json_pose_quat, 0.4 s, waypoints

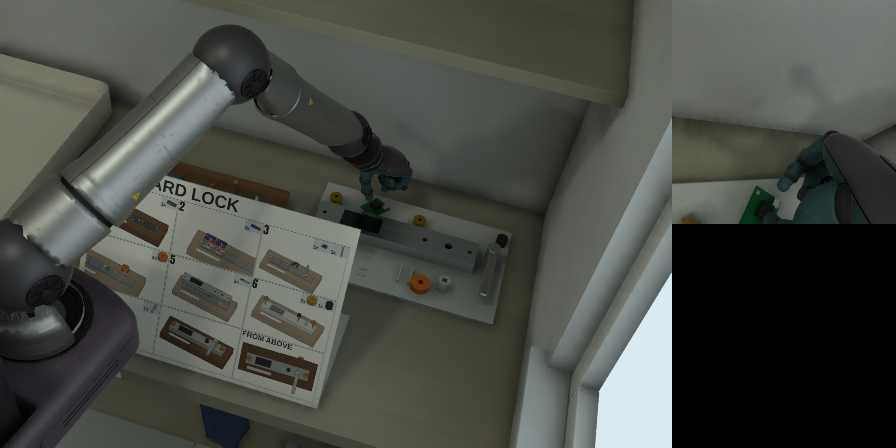R 703 -210 853, 0 0 -100, 92 -40 0, 12, tips 16 28 124, 15 66 125, 7 44 74, -10 40 66, -21 39 60. Base. Camera -358 -563 1938, 63 26 -73, 46 -88 9
{"arm": {"position": [0.703, -0.210, 0.853], "rotation": [0.000, -0.837, -0.547, 0.000], "gripper": 0.012, "thumb": [0.016, 0.028, 0.124], "index": [0.015, 0.066, 0.125], "middle": [0.007, 0.044, 0.074], "ring": [-0.010, 0.040, 0.066], "little": [-0.021, 0.039, 0.060]}, "base": [0.000, 0.000, 0.000]}

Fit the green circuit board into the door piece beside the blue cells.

{"arm": {"position": [0.703, -0.210, 0.823], "middle": [0.007, 0.044, 0.075]}}
